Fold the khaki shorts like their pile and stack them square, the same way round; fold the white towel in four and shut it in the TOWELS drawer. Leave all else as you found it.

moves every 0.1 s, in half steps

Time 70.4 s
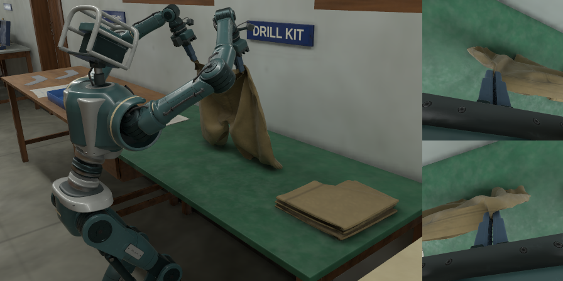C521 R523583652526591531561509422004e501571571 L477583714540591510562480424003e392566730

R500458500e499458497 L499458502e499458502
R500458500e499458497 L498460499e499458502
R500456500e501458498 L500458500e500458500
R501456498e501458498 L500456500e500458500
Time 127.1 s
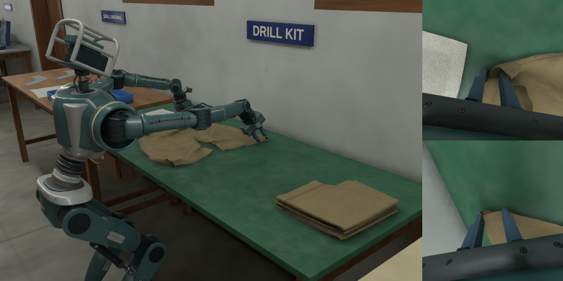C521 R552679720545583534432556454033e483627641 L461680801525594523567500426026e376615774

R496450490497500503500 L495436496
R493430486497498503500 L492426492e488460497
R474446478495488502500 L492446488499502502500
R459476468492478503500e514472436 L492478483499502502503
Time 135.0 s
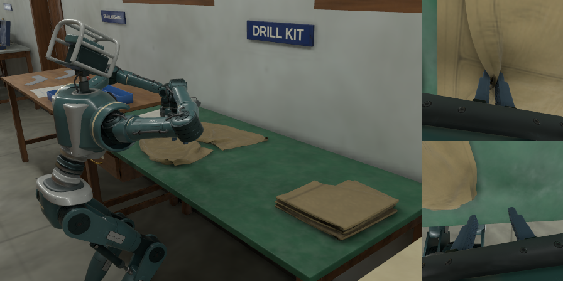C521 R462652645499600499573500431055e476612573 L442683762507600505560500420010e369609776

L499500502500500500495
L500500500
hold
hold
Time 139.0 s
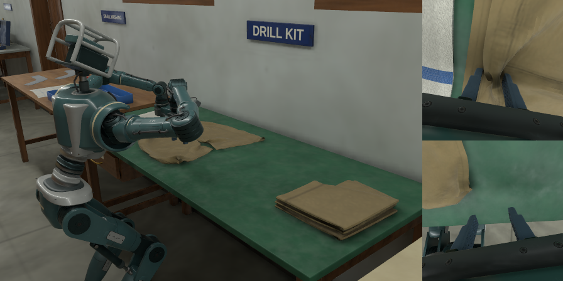C521 R462652645499600499573500431055e476612573 L434682772507600505560500420040e359610779

hold
hold
hold
hold
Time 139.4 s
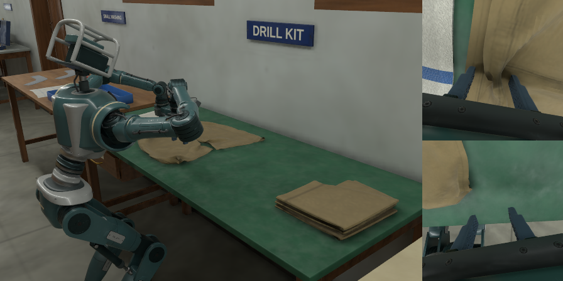C521 R462652645499600499573500431055e476612573 L434682772507600505560500420060e359609779

R498502504500506500500 L498484499500508500500
R499504508501514498500 L494464498500516500500
R497506512501524498500 L491448496500524500500
R494508515503530499500e502490510 L487442495499532502500
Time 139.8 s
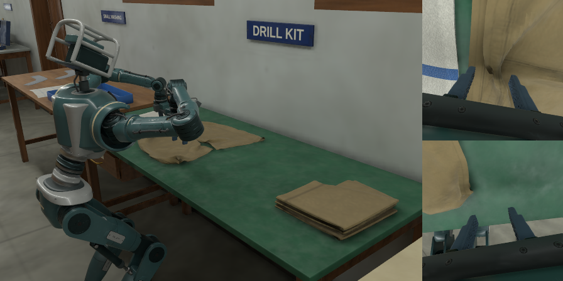C521 R462653646499600499565500424055e476612574 L433675772508600504551500414060e356607779

R494510515503530499500 L480460491499534502500
R493510512501528498500 L476484490501534503497
R493512510500528500500 L476496490501534503500
R493512510500528500500 L474498489501534503500
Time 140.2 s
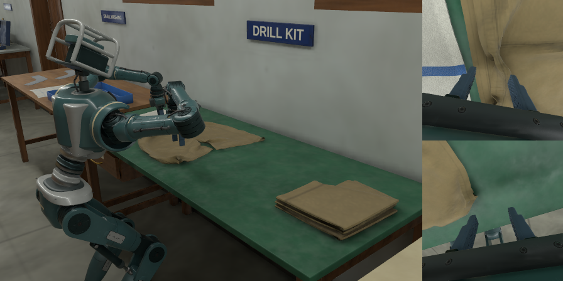C521 R461655649500600500547500412055e477610576 L428670770507600503527501404057e352606780

R493510510500528500500 L474498489499536502500e480498502
R493510510500528500500 L473496491499534502500
R493512510500528500500 L473496491501534503500
R493514510500528500500 L473496491501534503497
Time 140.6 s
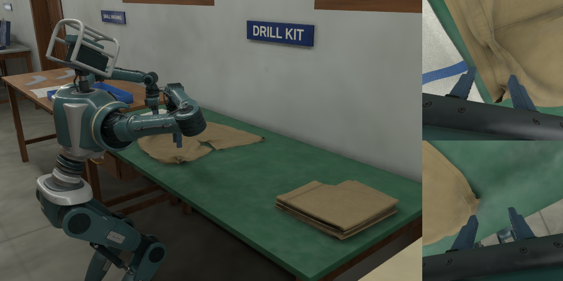C521 R459657651500600500529500404055e478610579 L423669767506600502504501400057e347606780

R493512510500526500500 L476498490500534504500
R493512510500526500500 L476498490500534504500
R493512510500528500500 L474496489499534502500
R493512510500528500500 L473496491499534502500
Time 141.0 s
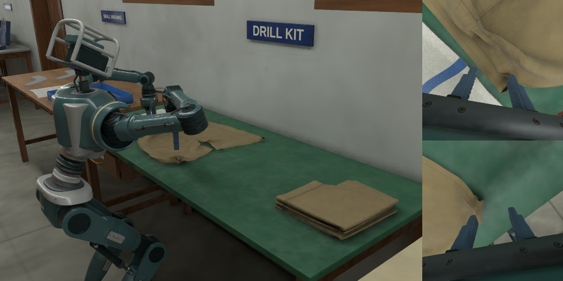C521 R458660653500600500509500400055e480610582 L417669765504600501478502403054e342607781

R493510510500528500500e502490516 L473496491501534503500
R493512510500528500500 L474496489501534503497e481496498
R493510510500528500500 L474496489499534502500
R493512510500528500500 L473498491498534504500
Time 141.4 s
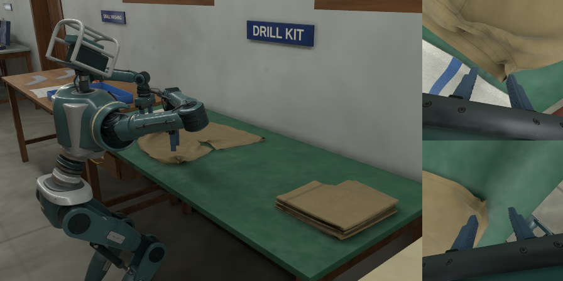C521 R456663656500600500485500401055e481608585 L411668762503600500450501413051e338607781

R495512513500528500500 L475498492500534504500
R493512510500526500500 L476496490501534503500
R493512510500526500500 L473496491501534503500
R493512510500526500500 L473496491499532502500
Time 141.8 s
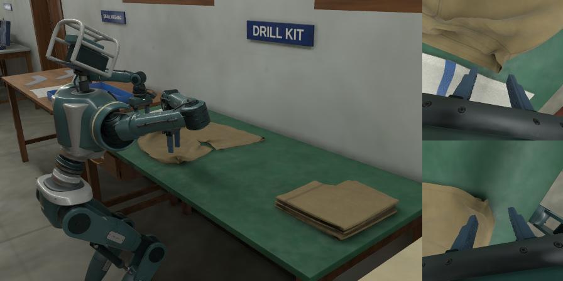C521 R455665658500600500465500407055e482608588 L405667760501600500430500429051e334609781

R494508508500522500500 L479498493499526502497
R496506505500516500500 L487498495501518503497
R498504504500508500500 L493500497500510500500
L498500499500504500500
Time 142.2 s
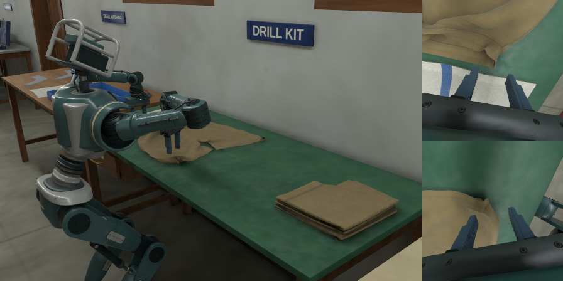C521 R454667660500600500453500412055e483608590 L402666759500600500420500440048e331610781

hold
hold
hold
hold
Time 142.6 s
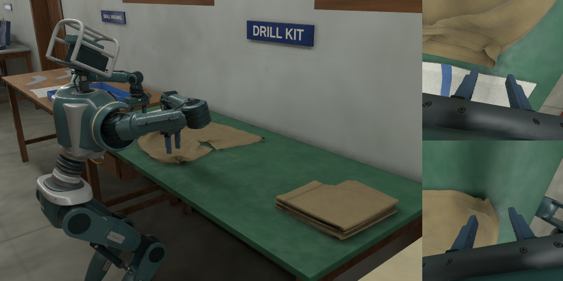C521 R454667660500600500453500412055e483608590 L402666759500600500420500441048e332609781

R501504503500496500497 L503506499500498500503
R504508506500492500494 L506510496500496500504
R507514509500486500500 L509516495500492500500
R506520511501480498500 L509520493500492500500e513498501
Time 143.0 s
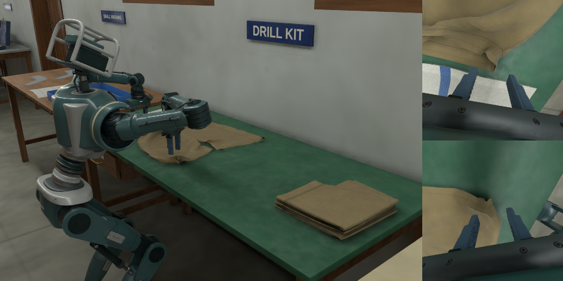C521 R455669661500600500460500408049e483609592 L403669758500600500422500437052e333610781

R508522512501478498500 L509524493500492500500e513498501
R508524512500480500500 L511524494501492498500e513500501
R506534507500488500500 L508538497501494498500
R501544503500496500497e504512510 L503550497500496500503
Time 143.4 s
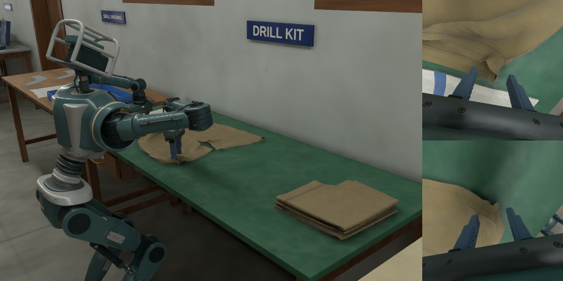C521 R456675663500600500471500404049e484611594 L405675757500600500425500434052e336610781

R500542500500498500497 L501546498
R500532500 L500534500
R500516500 L498518499
hold
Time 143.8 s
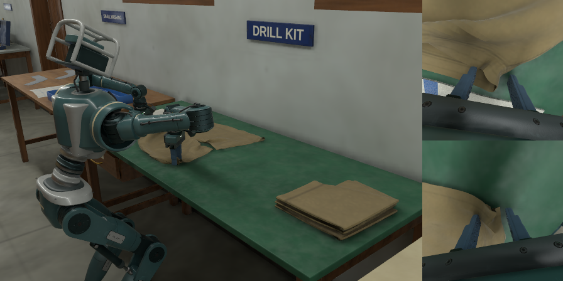C521 R456681664500600500472500404046e485614595 L405683757500600500426500433056e337613782

R500500500
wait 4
R500502500 L502502501
R500504500 L502504501
R500504500 L500506500
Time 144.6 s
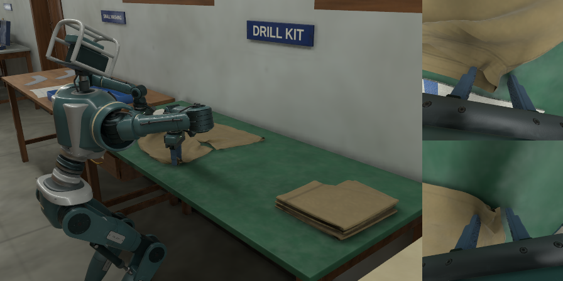C521 R456682664500600500472500404046e485614595 L405683757500600500426500433055e337613782

R500504500500500500494 L498504499500500500492
R500504500
R498504499
R498504499 L500502500
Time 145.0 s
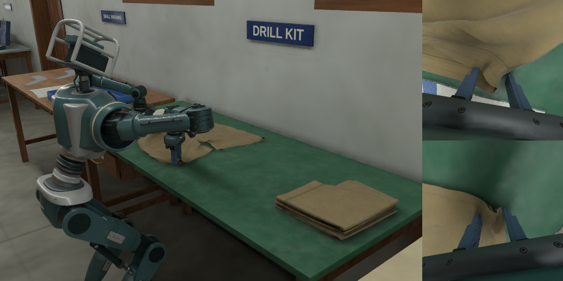C521 R456683664500600500472500404040e485614596 L405683757500600500426500433048e337613782

R500504500500500500491 L500502500500500500490
L500504500500500500490
L500506500
R501504498
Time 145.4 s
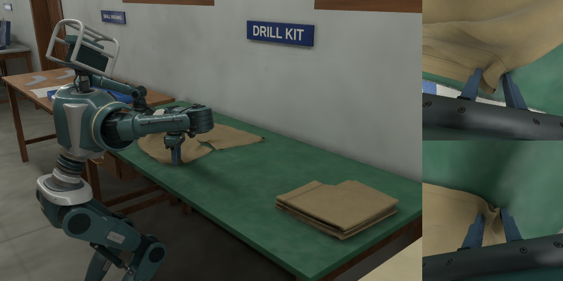C521 R456683664501600501472501404031e485614596 L405684757500600500426501433038e337613782

R501504498498500499494 L500506500499500502492
hold
L498504499
hold
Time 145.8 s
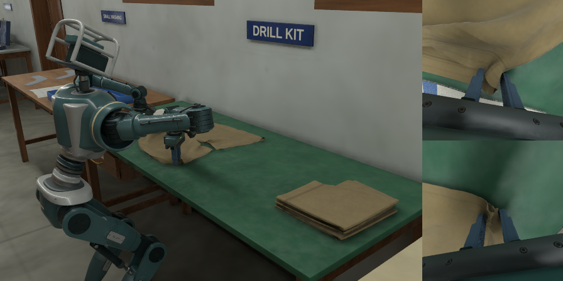C521 R456683664501600500472501404026e485614596 L405684757500600500426500433030e338613782

R500504500499500502492 L498504499498500499491
hold
R499502497 L498504499499500502500
R500500500500500500500 L500500500500500500500
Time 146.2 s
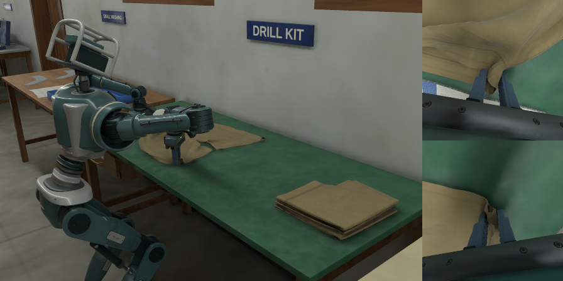C521 R456683664500600500472501404018e485614596 L405684757501600500426501433022e337614782

hold
hold
L500502500500500500503
hold
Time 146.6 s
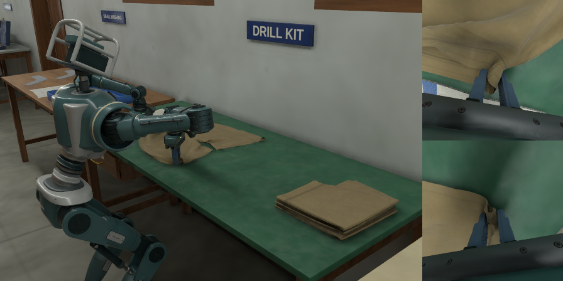C521 R456683664501600501472501404018e485614596 L405684757502600500426501433024e337614782

R500502500500500500494 L500500500500500500490
hold
hold
L500502500
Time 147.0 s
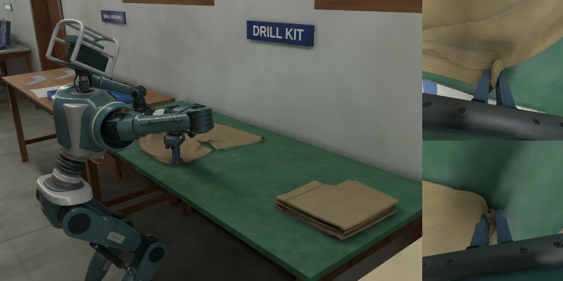C521 R456683664501600501472501404013e485614596 L405684757502600500426501433012e336614782

R500502500500500500495 L500502500499500502495
hold
hold
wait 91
R499498497500502500500 L498496499
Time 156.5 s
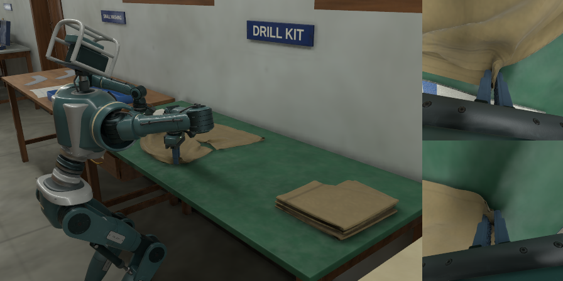C521 R456683664501600501472501404008e485614596 L405683757501600500426500433007e337614782

R498492495499504502500 L498490499
R497484492497506501500 L496482498
R496478490498508499495 L494478498502500501500
R496476490500510500500 L494476498
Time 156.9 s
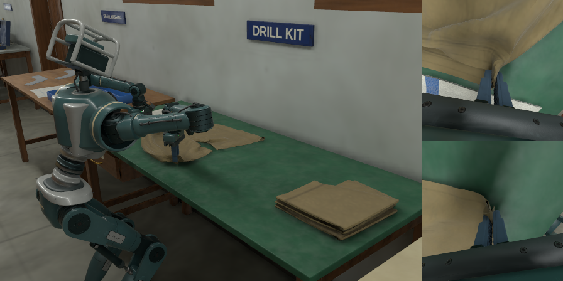C521 R455679662500600500467500406004e485613594 L405680757501600500426501433006e336613782

R496478490500510500500 L494476498501502503500
R492486488500510500500 L493484495
R489494485500510500500 L492494492
R489498485500508500500 L491496492500502500500
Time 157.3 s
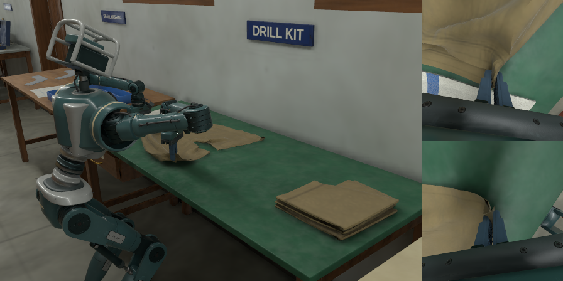C521 R453676659500600500460500408004e484612591 L403677755500600500425500434006e335612781

R487498484500508500500 L489498491
R488500482498510499500 L488498493500504500500
R488500482498510499500 L490498493
R489498485499510502500 L491498492500502500500
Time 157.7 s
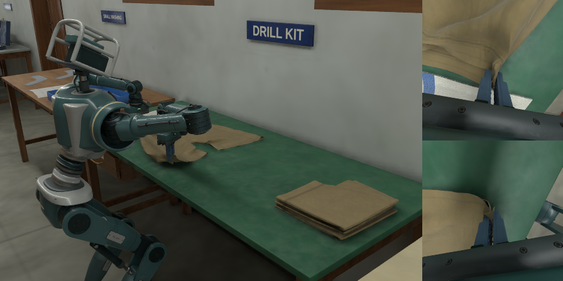C521 R451676656500600500454500411004e483612589 L401676753500600500423500436006e333612781

R491498485499508502500 L491500492500502500500
R495500491498506499500 L491500492500502500500
R497500497498502499500 L490498493500502500500
R501500498 L494498498
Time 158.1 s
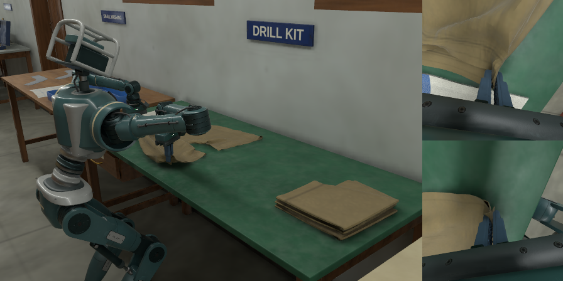C521 R450676654500600500451500413004e483613587 L399676751500600500422500437006e332612781

R501500498 L498500499
hold
hold
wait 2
R503492503501502498500 L501496503
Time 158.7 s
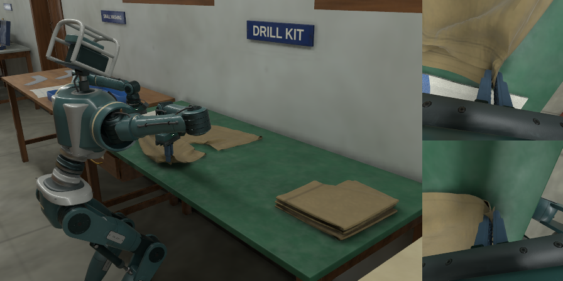C521 R450676654500600500451500413004e483613587 L399676751500600500422500437006e332612781

R507482505501506498500 L503492503502502501500
R511470509502508496500 L505486504
R516462513504510495500e494474499 L507484505
R515460515504510495500e495474502 L506482507501502498500
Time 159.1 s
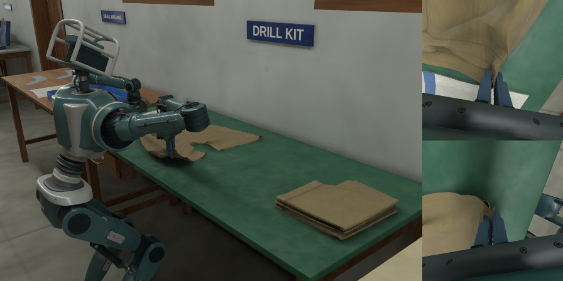C521 R452669657503600502446503416004e482609587 L400673752500600501422501438006e332611781

R513460514504510495500 L506482507
R515460515505510493500 L507480505
R516460513503510493500 L507480505502502501500
R518462514502510494500 L509482508503502499500
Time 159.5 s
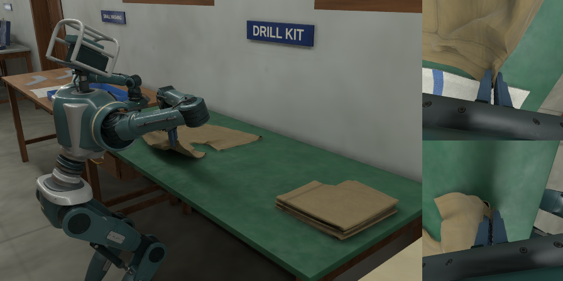C521 R456660660507600505440508420004e481605588 L402669753501600502421502439006e333610781

R521462518503508497500 L513482510
R523464518503506497500 L515480511e508482497
R524466519504506495500 L516478513e510486498
R524466519504506495500 L516478513501502498500e510490498
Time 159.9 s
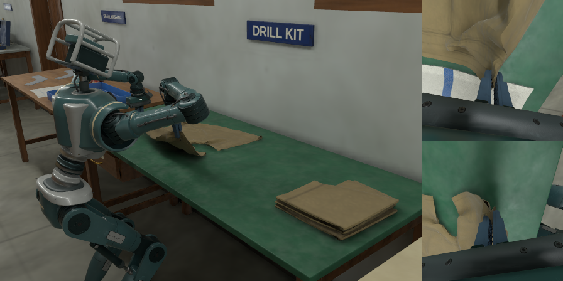C521 R461652664510599508436512424004e481603589 L405664756502600502421503439006e334607780

R524466519503506497500 L516480513
R524466519503506497500 L516480513
R524466519502506496500 L516480513
R524468519502506494500 L518482514503500499500
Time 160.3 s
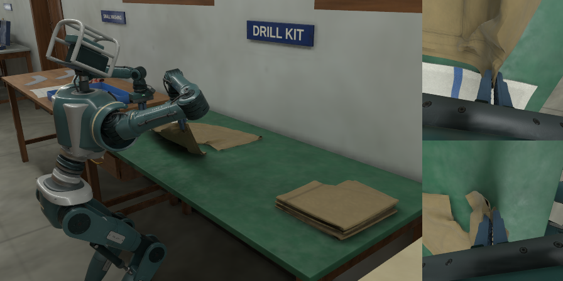C521 R466645668512599509434515427004e481600591 L409660759503600502420503440006e336606780

R526474522504504495500 L518484514503502499500
R531480524503504497500e499488513 L518488514
R535486526503506497500e500488515 L520492515
R537488526504506495500 L520494515
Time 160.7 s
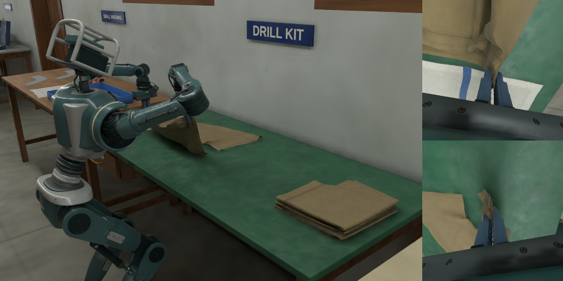C521 R472640674515598511431519430004e481597594 L413658762503600503420504441006e339604780

R537488526504506495500 L520492515501500498500
R536488528503506497500 L520492515
R534488528503504497500 L522494516501502498500
R535488526504504495500 L522494516
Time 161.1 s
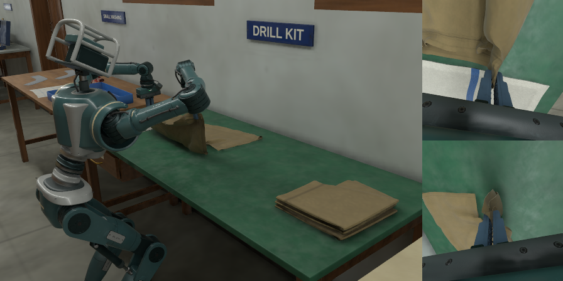C521 R480638679518598513430522433004e481597598 L417656766504600503419505441006e343604780

R535488526504506495500 L522492516
R536488528503506497500 L520492515
R536488528503506497500 L520492515503502499500
R537488526503506497500 L520492515
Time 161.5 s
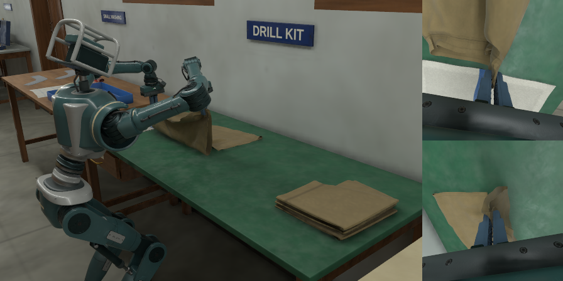C521 R488635686520597515427525436004e482596603 L422654769504600504419506442006e346603780

R535488526504504495500e498492519 L520494515
R537494526504504495500e498492519 L522498516501500498500
R537502526504506495500 L522502516
R535508526503506497500 L520504515501502498500
